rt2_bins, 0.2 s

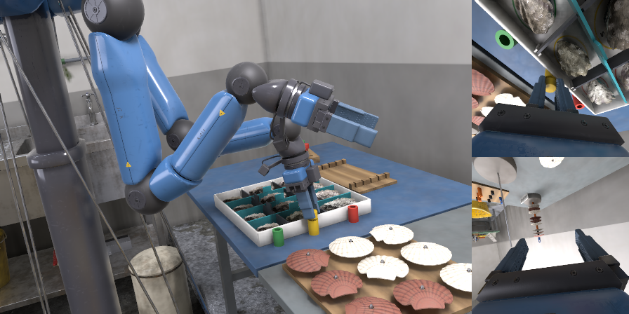R 459 -452 327, 77 -47 -43, 52 85 0, 94. L 461 -145 60, 15 -14 -98, 68 73 0, 22. Base. Camera 104 -1099 501, 18 95 -26, 97 -22 -13

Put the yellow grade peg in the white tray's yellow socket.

0 128 128 128 128 128 128 0 128 128 128 128 128 128 163 128 128 128
